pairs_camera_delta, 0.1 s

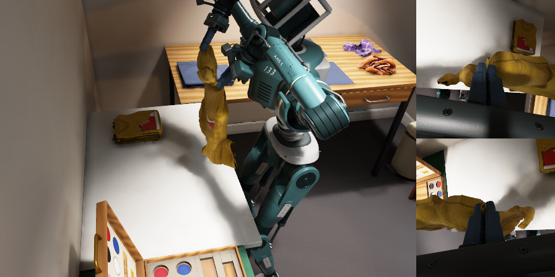R -16 -330 1374, -46 87 18, -30 -35 89, 3. L 38 -170 1178, -57 52 64, -12 -82 56, 2. Base. Camera 1100, 4 -78 -63

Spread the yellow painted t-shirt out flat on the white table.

R: position x=+2 y=-2 z=+2 grip=-3 | L: position x=+3 y=+1 z=-1 rotation rx=+0.0 ry=+0.1 rz=+0.0 grip=-1
